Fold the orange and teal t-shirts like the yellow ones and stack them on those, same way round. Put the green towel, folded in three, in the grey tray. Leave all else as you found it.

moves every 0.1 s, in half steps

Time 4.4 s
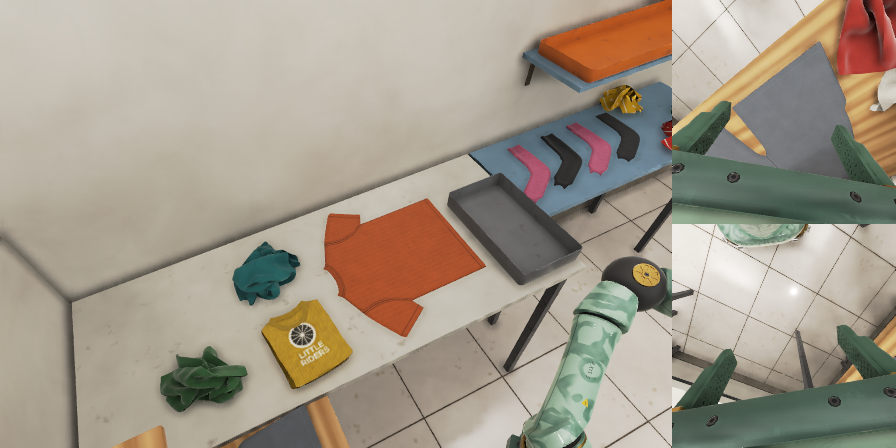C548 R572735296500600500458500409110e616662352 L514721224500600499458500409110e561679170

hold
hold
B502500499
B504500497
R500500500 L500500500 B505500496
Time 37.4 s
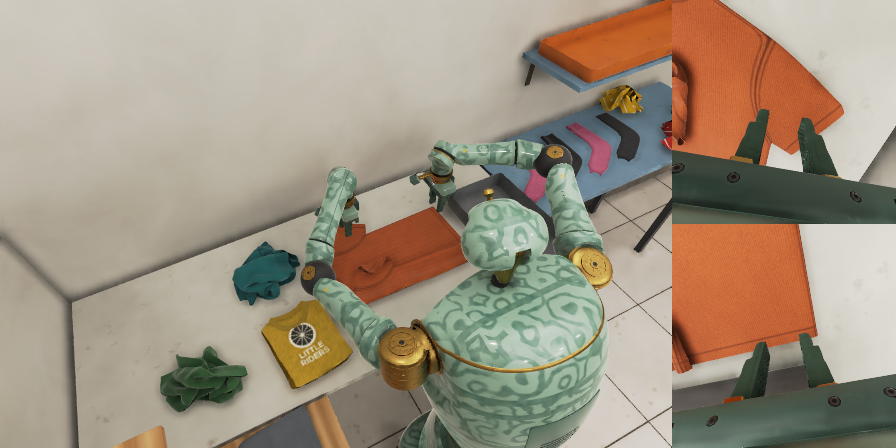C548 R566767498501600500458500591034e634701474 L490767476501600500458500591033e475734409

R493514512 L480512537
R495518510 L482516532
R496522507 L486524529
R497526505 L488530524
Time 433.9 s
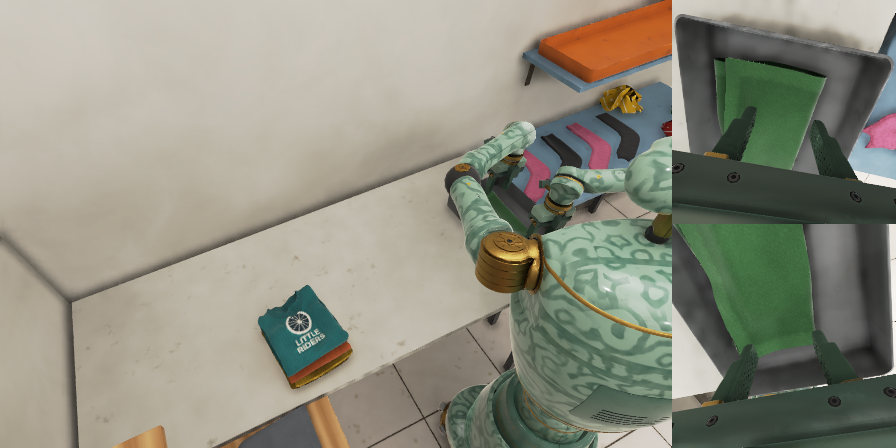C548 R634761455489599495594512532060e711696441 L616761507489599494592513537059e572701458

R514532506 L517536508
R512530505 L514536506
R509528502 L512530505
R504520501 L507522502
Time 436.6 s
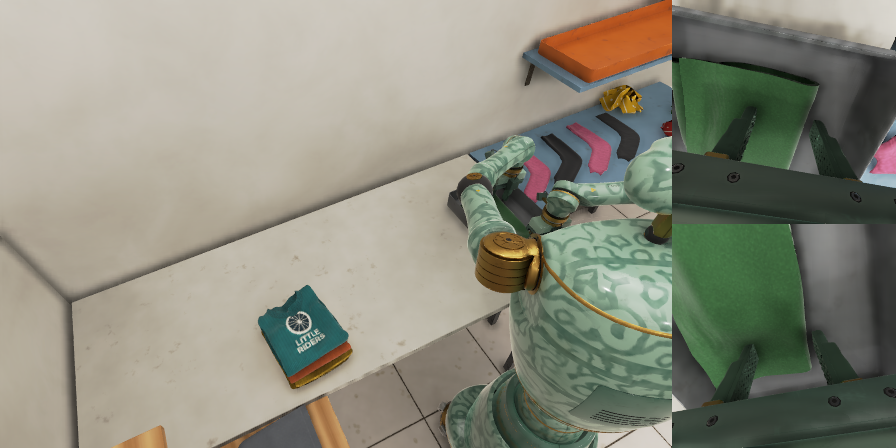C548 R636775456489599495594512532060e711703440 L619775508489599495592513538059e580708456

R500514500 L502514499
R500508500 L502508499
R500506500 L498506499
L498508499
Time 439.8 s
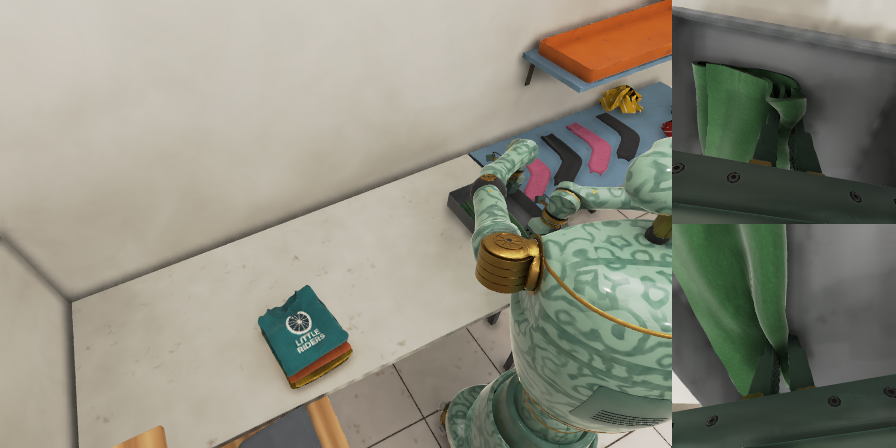C548 R632776455475596489591528531011e713709437 L615778506475596489589528536012e588709455

hold
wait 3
R499504498 L496504499
R499500498 L496500499
R499494498 L493494498
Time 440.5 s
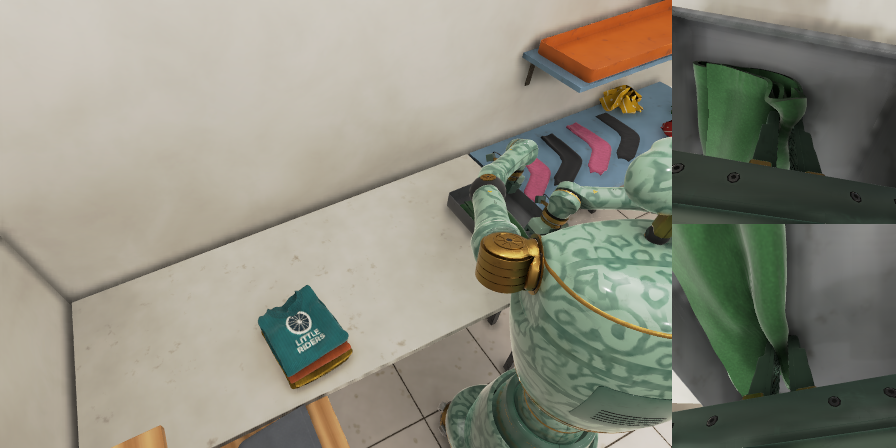C548 R632776455475596489591528531011e713709438 L615777506475596489589528536012e588709455

R499486496 L493484498
R497478497 L493476498
R497472497 L493470496
R497468497 L492466494
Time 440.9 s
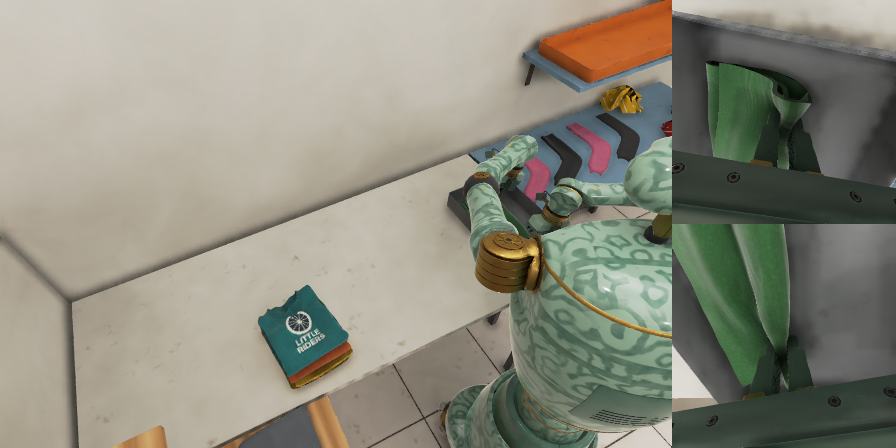C548 R632772454475596489591527531010e713707438 L614773506475596489589528536011e583707456

R497468497 L492466494
R495468497 L490466495
R493468496 L488468493
R492468494 L488468493
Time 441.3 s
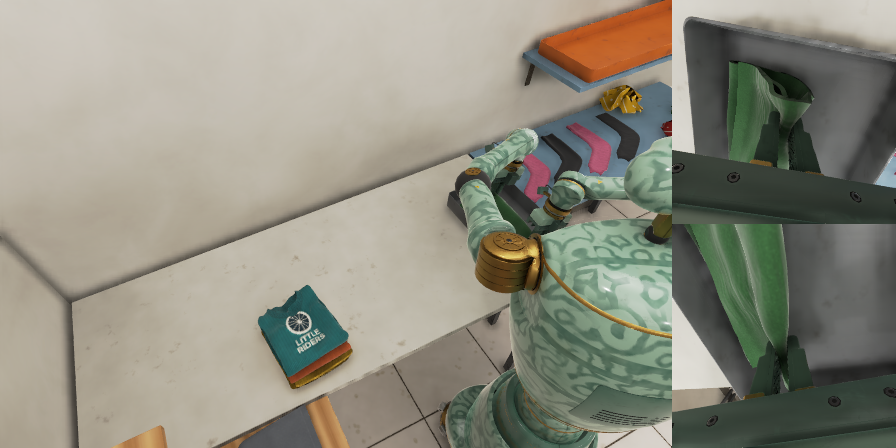C548 R631765454475596489591527531010e713703439 L612766505475596489589527536011e577704457

R492468494 L485468492
R490470495 L483468492
R488470495 L483470492
R488470493 L483470492
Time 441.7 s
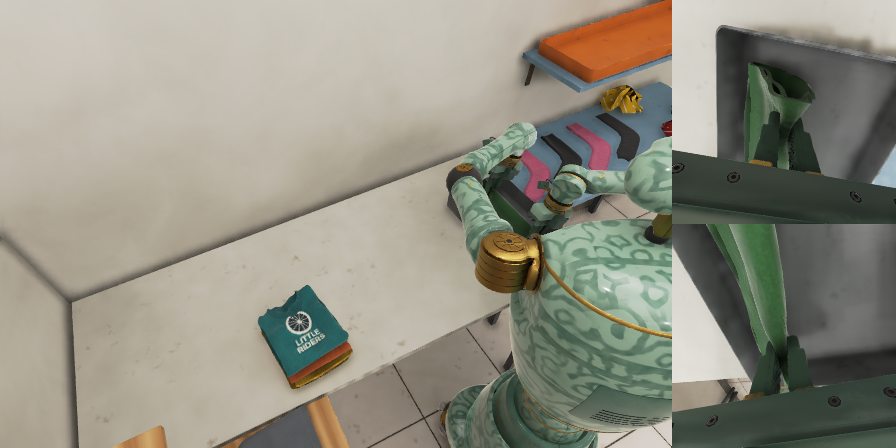C548 R629759453475596489591527531009e712699440 L608759503475596489589527536011e571701458

R489470493 L485470492
R489470493500498500500 L485470490500498500500
R488470493500496500500 L483470491
R488472493500496500500 L481470491499498498500
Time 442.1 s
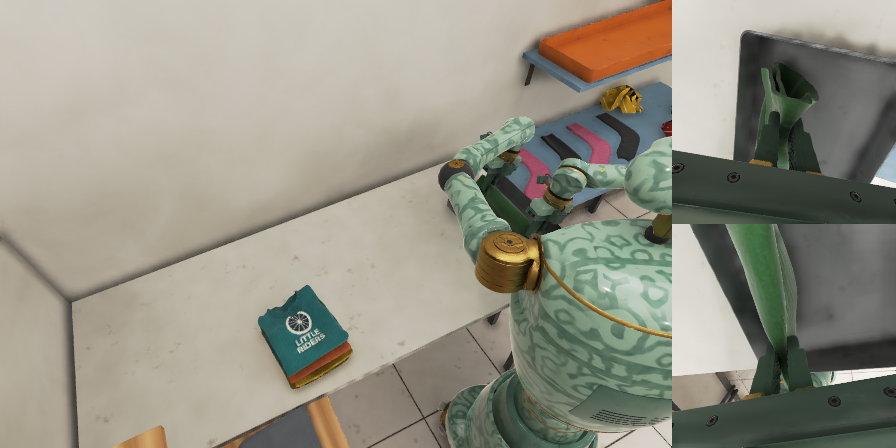C548 R626752451475596488591527532009e710696441 L605753502475596489589527537011e566697458

R488472493499496498500 L481472491499498498500
R485472492501496498500 L483472491
R486472494502494499500 L483474491500498500500
R488476495 L483478491
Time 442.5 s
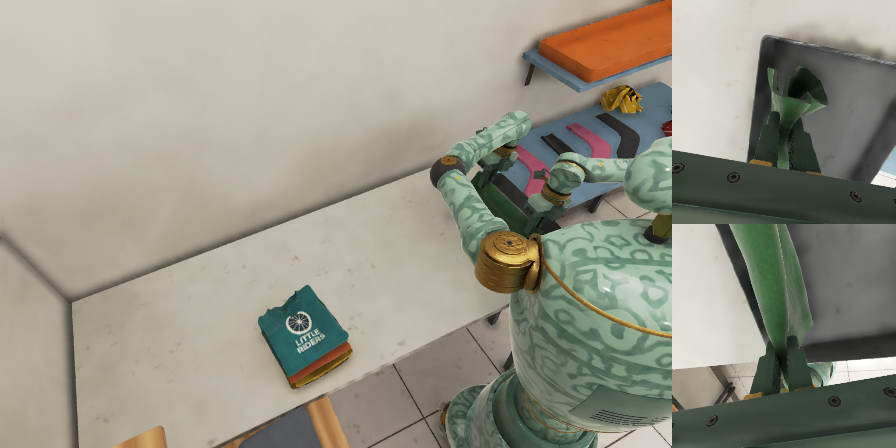C548 R623747450477597488590526535009e707692442 L601747500476596489589526538011e560693458

R490482495500496500500 L488482493
R494488495 L492488494500498500500
R497492497 L495492497
R499496498502500499500 L498496499
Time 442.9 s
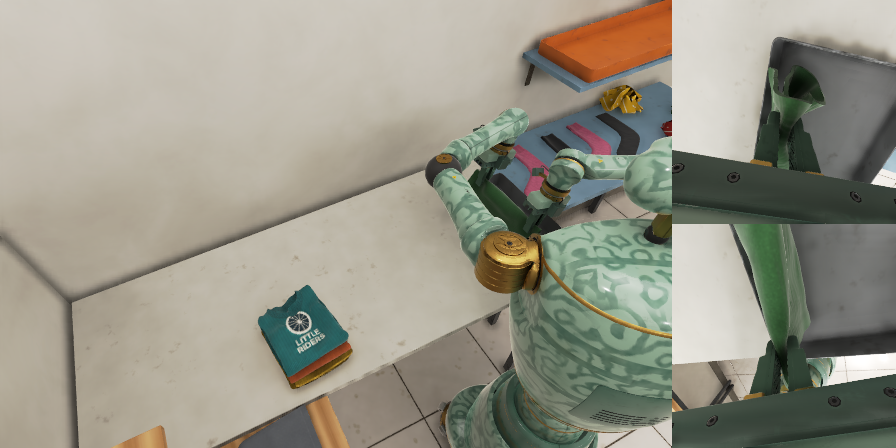C548 R622744450477597488589526537009e706690443 L599744499476597489588526539011e557691458

R499498498
hold
hold
hold
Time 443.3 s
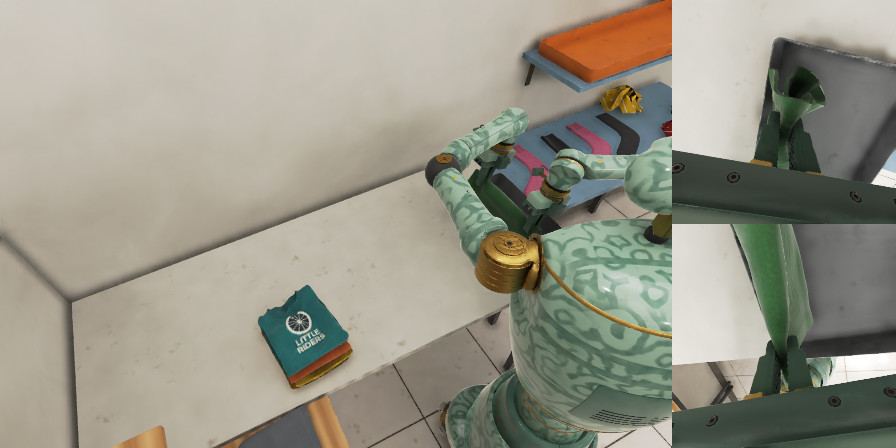C548 R622744449477597489589525537009e706690443 L599744499476596489588526539011e557691458

hold
hold
hold
hold
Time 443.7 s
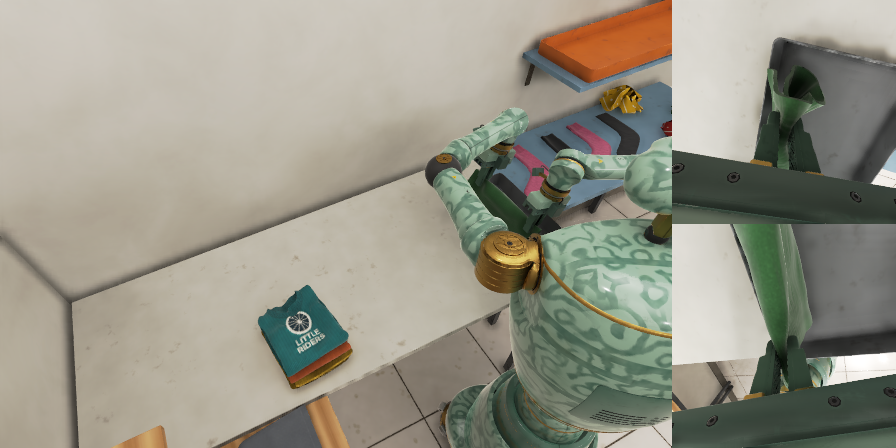C548 R622744449477597489589525537009e706690443 L599744499476596489588526539011e557691458

hold
hold
hold
hold
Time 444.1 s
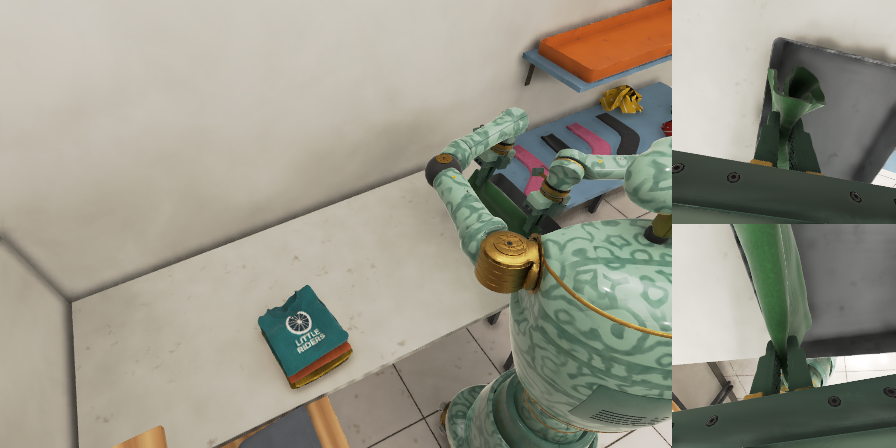C548 R622744449477597489589525537009e706690443 L599744499476596489588526539011e557691458

hold
hold
R502502499 L502500499
R502504501 L502504499
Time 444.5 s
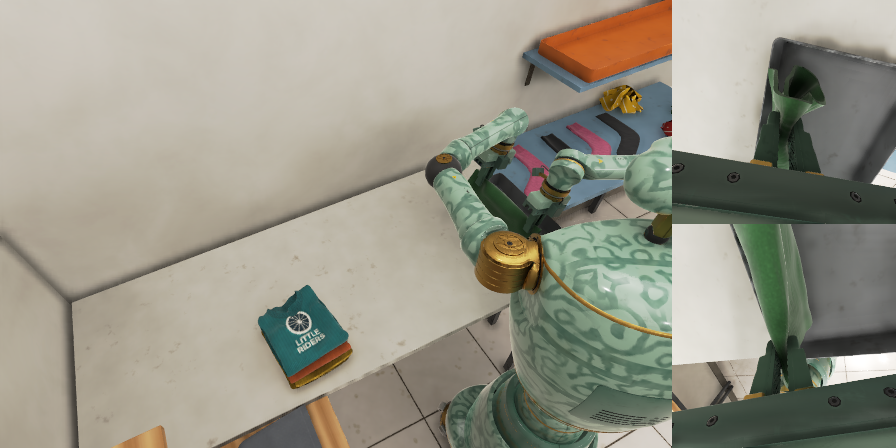C548 R622744449477597489589525537009e706690443 L599744499476596489588526539011e557691458

R507508502 L506510500
R509514502 L511514503
R513520502 L514518506
R516522506 L516520506
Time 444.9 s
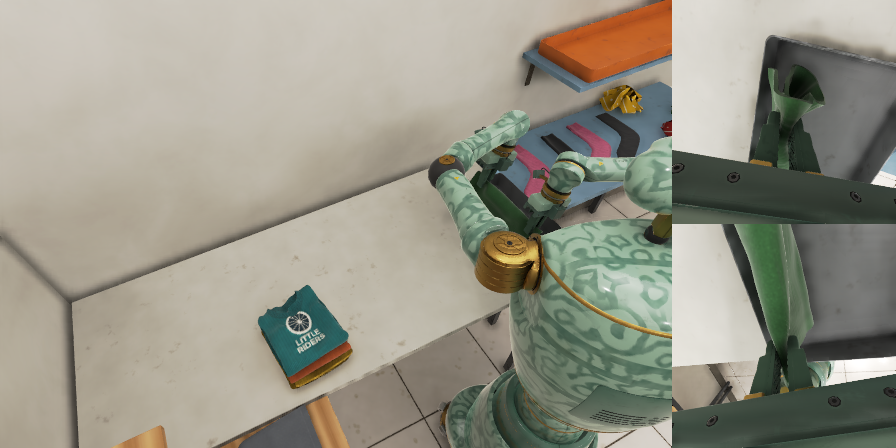C548 R624747450477597489589525537009e708692442 L601747500476596488588527539011e560693458

R517524508 L519522507
R519524507 L521522506
R521522506 L521524508502500499500
R521522506 L521522508
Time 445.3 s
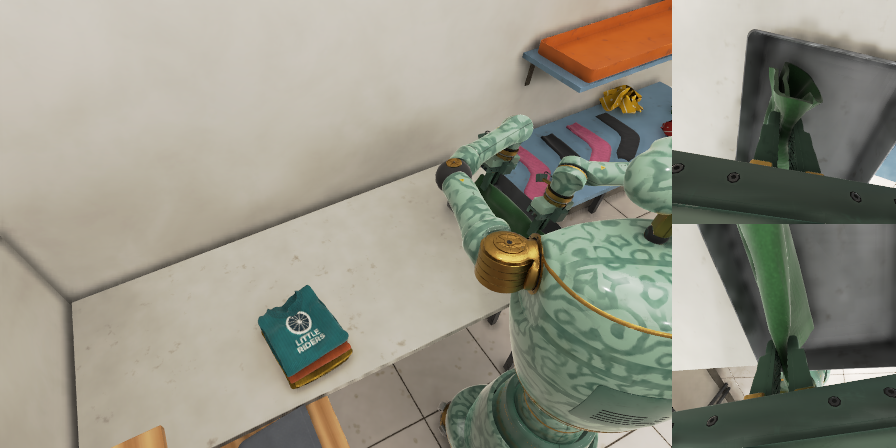C548 R628752452477597489589525537009e711694441 L605753502476596489588526539011e565697458

R521522508 L521522508
R521522508 L519522509
R519522509 L521522508
R521522508 L521522506
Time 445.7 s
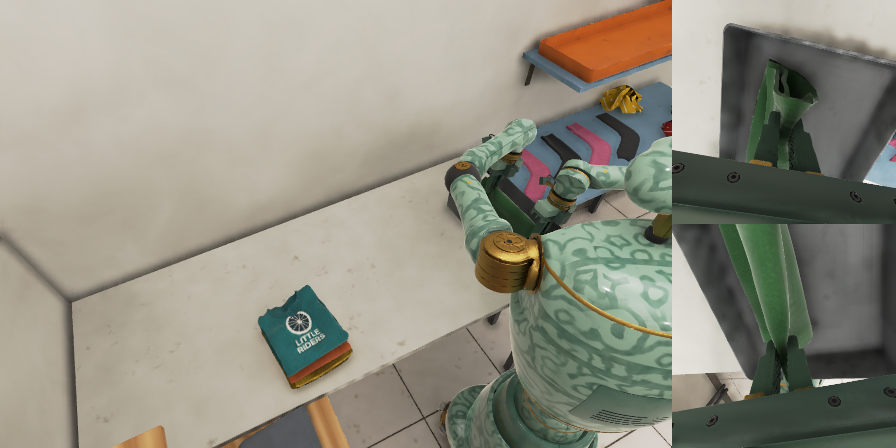C548 R632757454477597489589526537009e714697440 L609758504476597489588526539011e572700458

R521522506 L519522507
R519524507 L521524508
R519524509 L519524509
R519524509 L519524509
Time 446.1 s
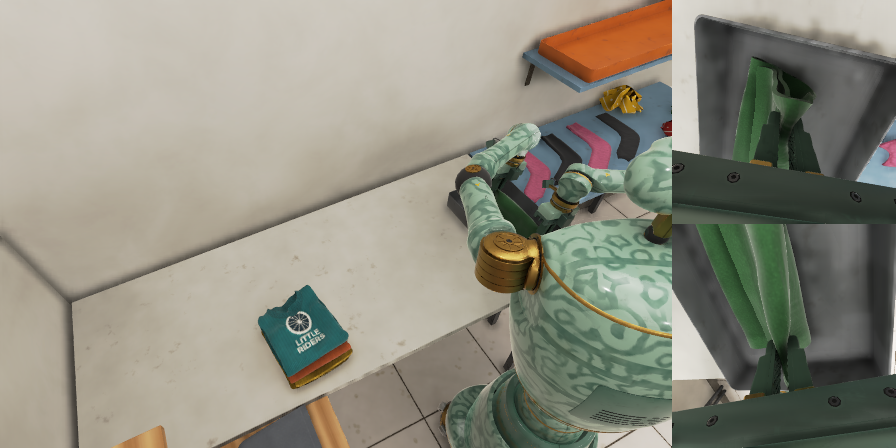C548 R636762456477597488589526537009e717699439 L614763505476597489588526539011e579703458

R519524507 L517524508
R516526506 L516526506
R512526505 L512526505
R509526503 L509526503
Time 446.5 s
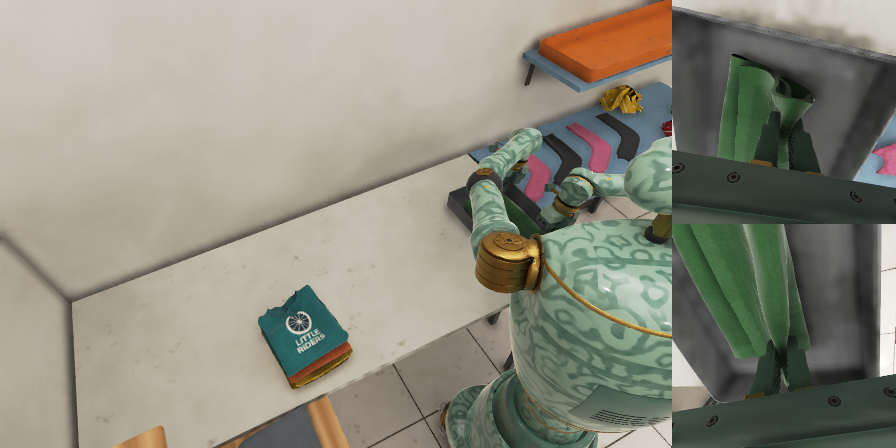C548 R640768458477597488589526537009e719702438 L617769507476596489588526539011e586705456

R506522500 L507524502
R504518501502498501500 L504518501501502498500
R502514499 L502512501
R502508499 L502508501
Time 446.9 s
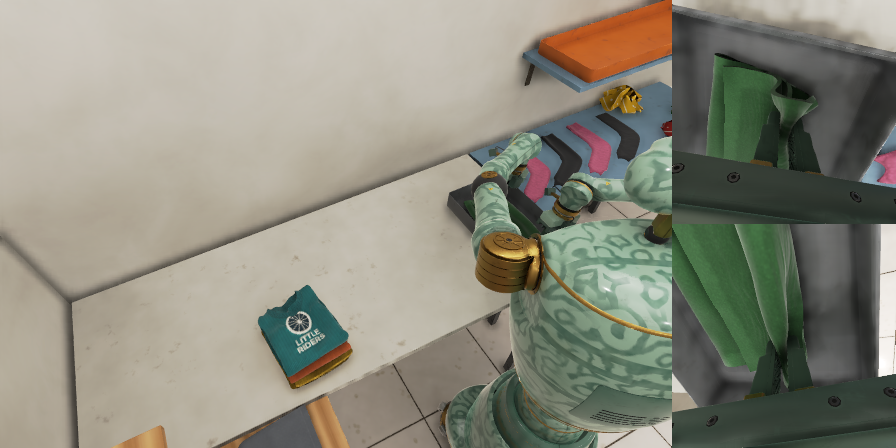C548 R641772458477597489589526538009e720705437 L618773507477597489589525539011e589707455

hold
R500500500 L499500498
hold
hold
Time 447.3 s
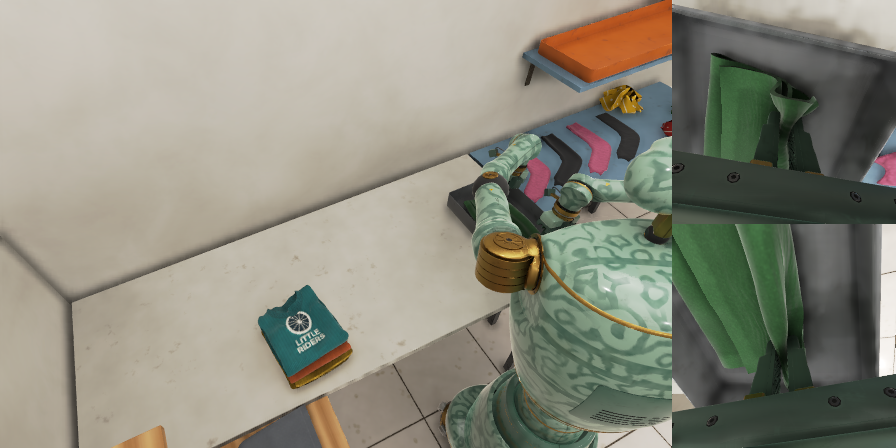C548 R641773458477597489589526538009e720705437 L618774507477597490589525539011e589707455

hold
hold
R499498498500500500506 L500498500500500500504
hold
R502500499499500498510 L500498500500500500510
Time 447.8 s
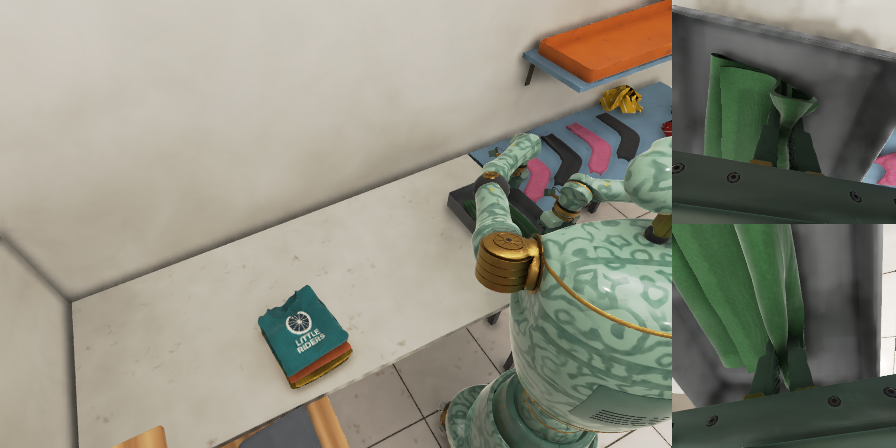C548 R641773458477597489589526538020e720705437 L618774508477597489589525539021e590707455

L502500499502500499500
R502498501501500498497 L502500501501500498497
R504498501 L502498501
R506498500501502498509 L504498501501498498504
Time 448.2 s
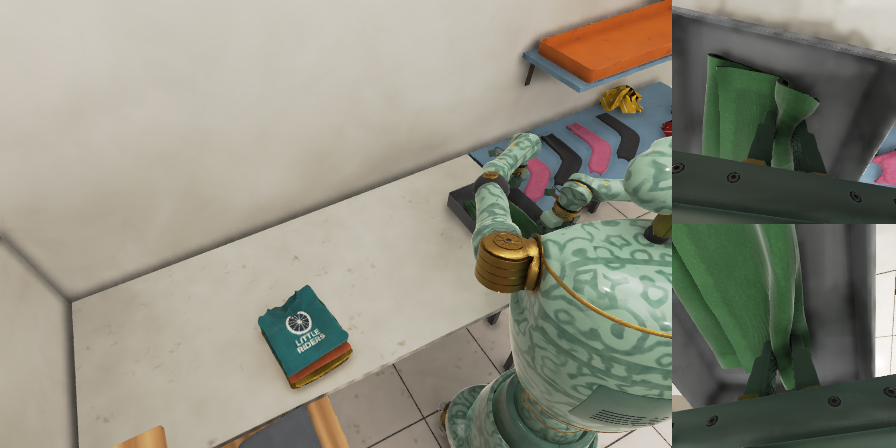C548 R642773458478597490589524538018e719704437 L619774508478597490589524539019e590707455

R506498500 L506498500
R507498502501500498500 L507498502
R507498504503500495500 L509498503503500495500
R510498505503500491503 L509496503505500490503
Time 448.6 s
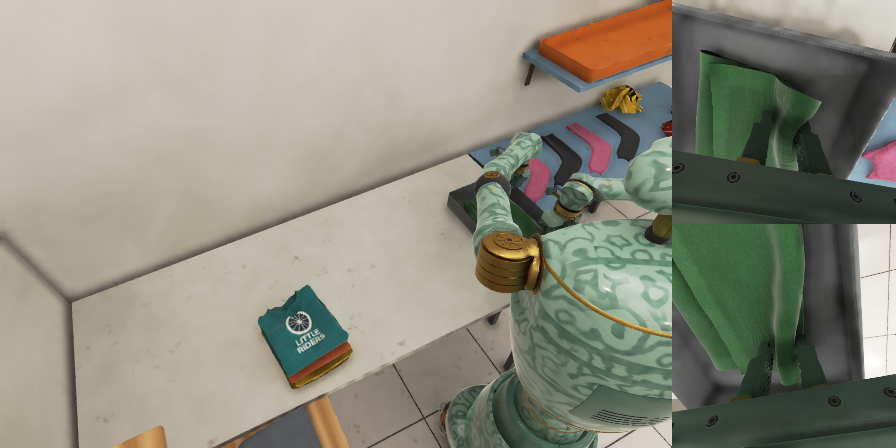C548 R643773459481598491590521537029e720703437 L621774509481598491589521540029e590706455

R512496505505500488500 L510494505505500488500
R514494504505500488500 L512494507505500488500
R516492506505500488500 L516492506505500490500
R514492504505500488503 L514492504505500490503
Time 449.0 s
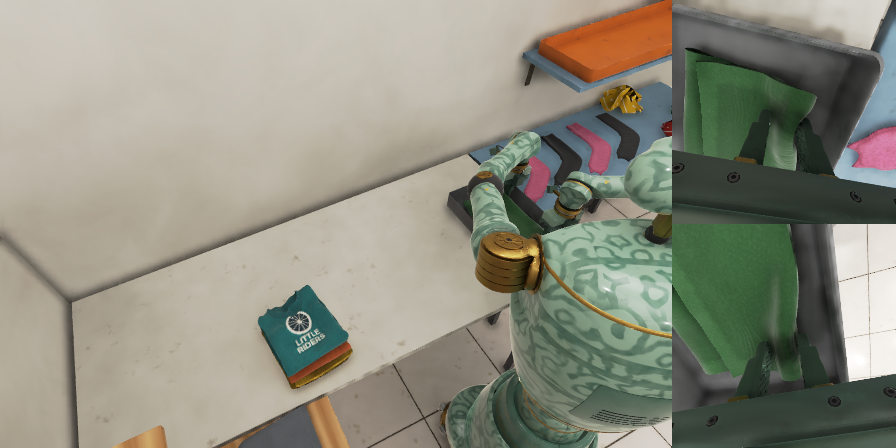C548 R646772461490599495592511538032e718700439 L624772510489599495591512540032e586707456

R509492503505500490500 L511490503505500490500
R507488502505500490500 L507488502505500490500
R504482501 L504482501
R502476499 L500476500
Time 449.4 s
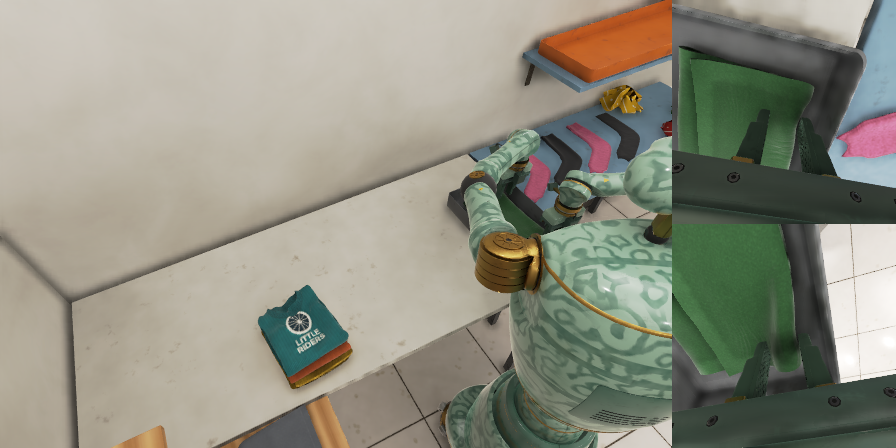C548 R648769461495600498592505538032e717696440 L625769511494600498591506541032e582707456

R502470499 L502470499
R499468498 L502468499
R498466499 L498466499
R496466499 L495464497e487478506
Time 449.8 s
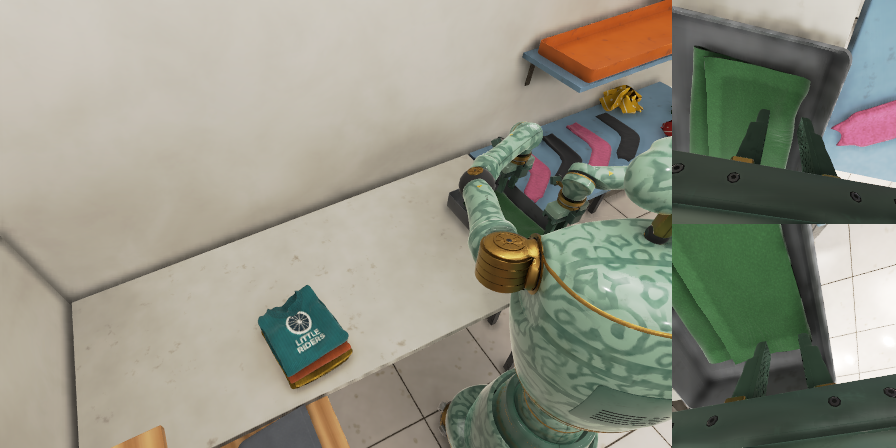C548 R648762461495600498592505538032e718692440 L625763511495600498591506541032e581704457

R493466496 L493464496
R490464495 L492464494
R488464493 L489464493
R486464494 L488462493
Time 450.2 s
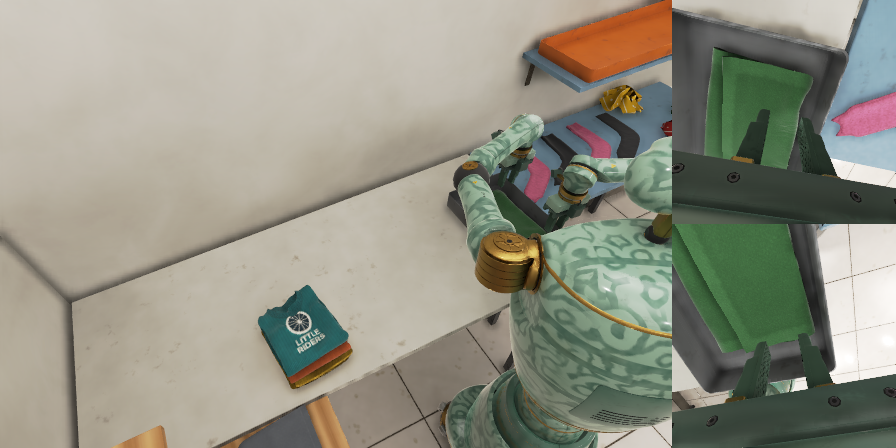C548 R645754460495600498592505538032e717688440 L623755510494600498591506541032e576700458

R488470493 L488468493
R490476495 L488474493
R493482496 L493482496
R495488497 L495488497
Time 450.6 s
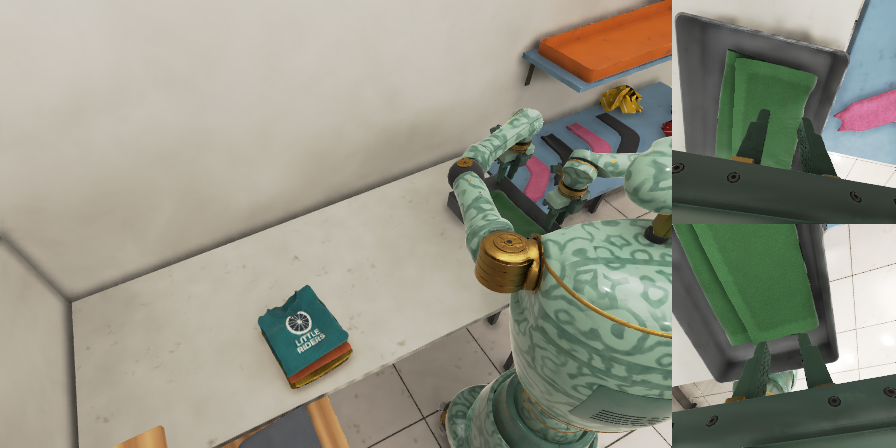C548 R643750459495600497592505538032e715685441 L621750509495600498591506541032e573697459

hold
R499498498 L499498498
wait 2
R499494498 L497492497500500500503
R499488498500500500506 L494484493500500500508
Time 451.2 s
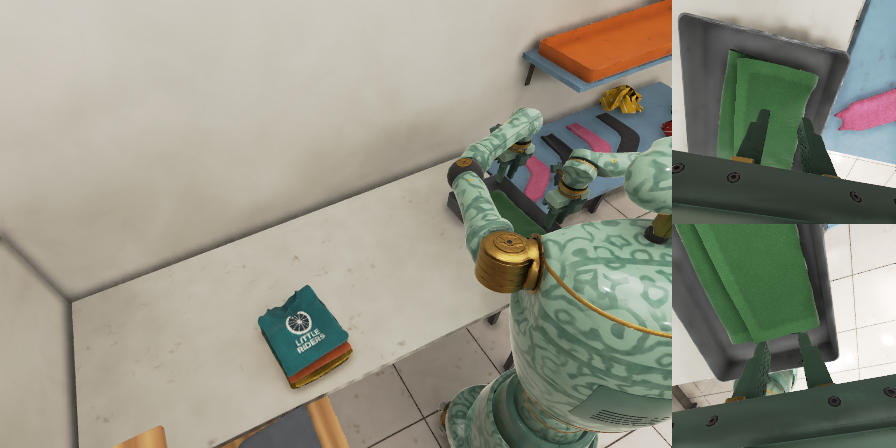C548 R643749459495600497592505538032e715684441 L620749509494600498591506541033e572697459

R501478498 L488468487
R501470498500500500507 L480456483500500500509
R503460495 L472442477
R503452491500500500506 L466434470498500501510
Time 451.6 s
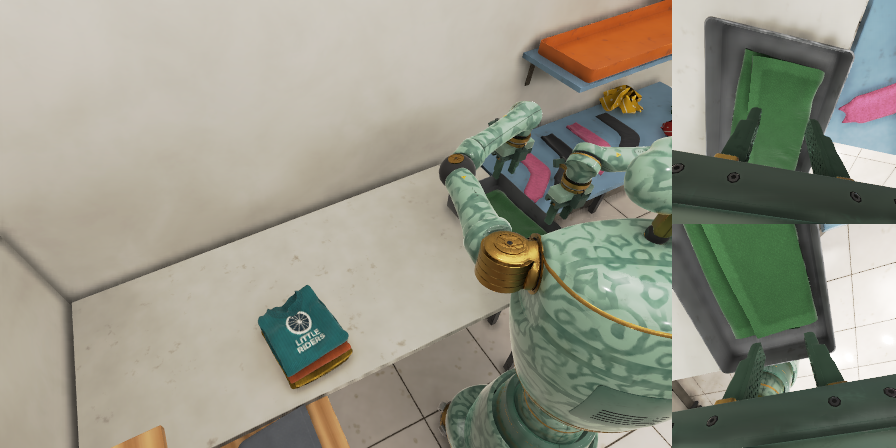C548 R644743459495600497592505538044e716680441 L616740505495600498591506541049e565692459

R503450489 L463438465
R505454488500500500507 L459448460500500500504
R506458486 L454460457499502498500
R506464484500500500505 L453472455
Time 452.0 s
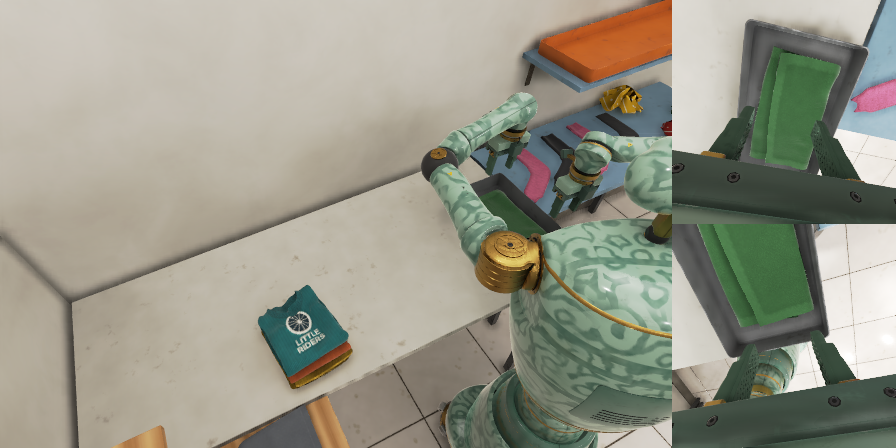C548 R645733456495600498592506538057e718675439 L608729497495600499591505540062e552685457

R508470483 L453478455499502498500
R507474481499500498503 L452480452499502498505
R508476477499502498500 L450480450499502498500
R509478472501502498503 L449482446498504499500
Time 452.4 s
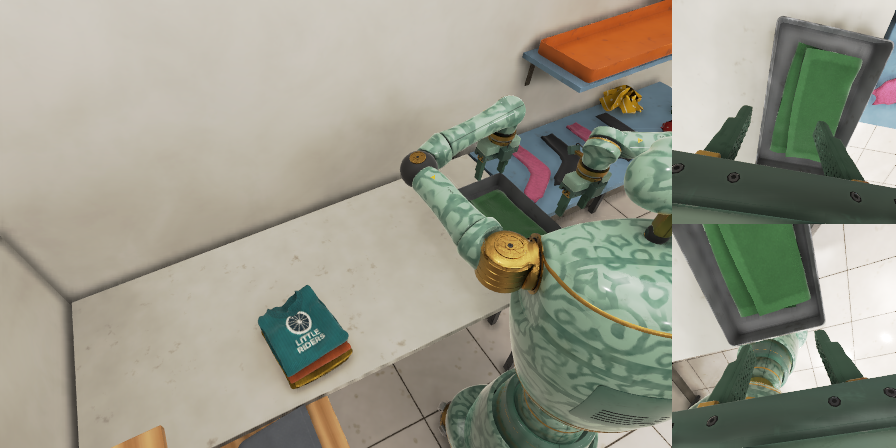C548 R646727452496600498593505538065e720671438 L597725487497600499592503539067e539683451

R512478469 L447486443
R513480467501502498503 L445486441499502498505
R513482461 L443486440499502498500
R514482456499502498503 L442488438499502498503
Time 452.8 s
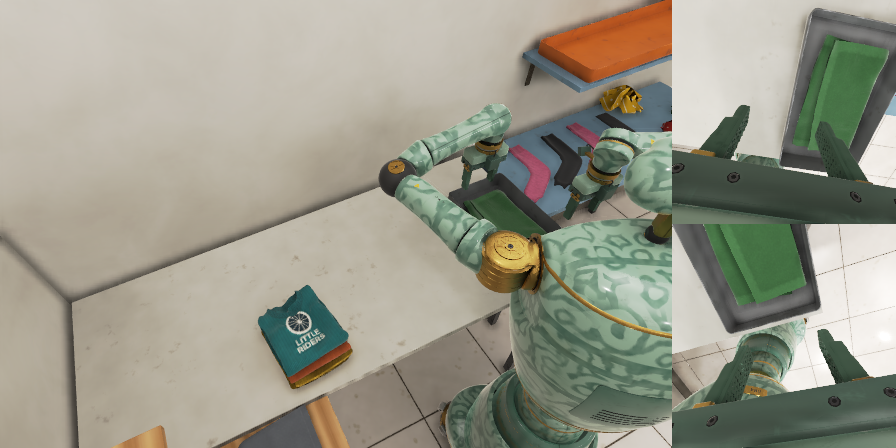C548 R649723445497600499593503537071e723668437 L586722475498600499593502537072e525681442

R515484454499502498500 L441490436499502498500
R517486451501502498503 L438492433499504498500
R518490449501502498500 L436494431
R516492449499502498500e511502495 L438494433499502498504
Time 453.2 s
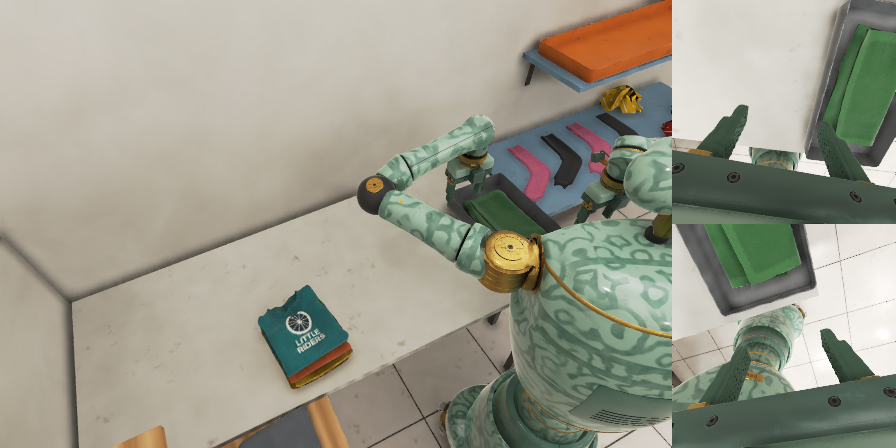C548 R653720435498600500594501535077e726666435 L573720461500600500594500535075e511681427

R516494456499502498500e512506497 L447496441
R514496462499502498503 L457498452498502501500
R509500474 L469500467498502501500
R506500484 L481500478
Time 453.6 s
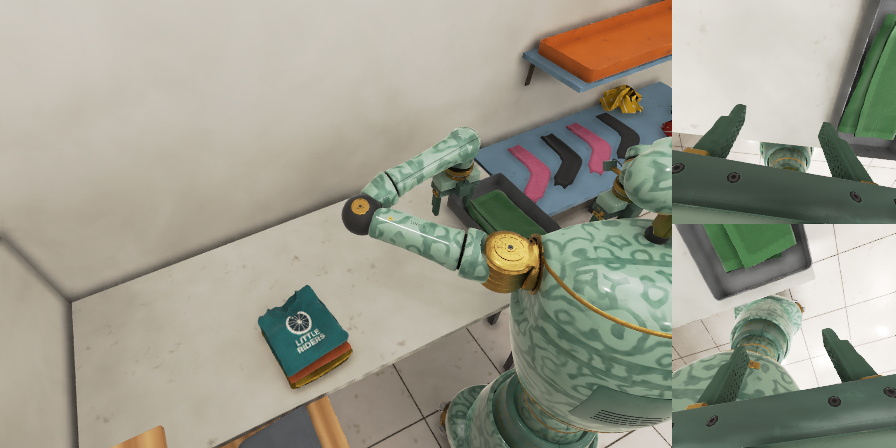C548 R656720427499600500594501534080e728667434 L563720451500600500594500534079e504681414

L491500490
hold
hold
hold
